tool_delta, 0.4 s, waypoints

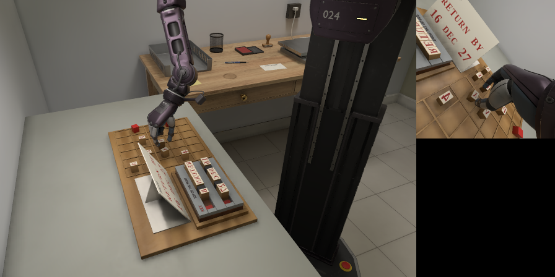R -128 523 763, 0 100 0, -76 0 -65, 16, tips 13 19 105, 13 59 106, 6 37 62, -8 34 55, -18 33 50. Base. Camera 591, 0 56 83, 100 0 0

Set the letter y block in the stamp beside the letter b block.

R503501528500500499497t500504500i500497500m500499500r500500500l500499501 B500500500
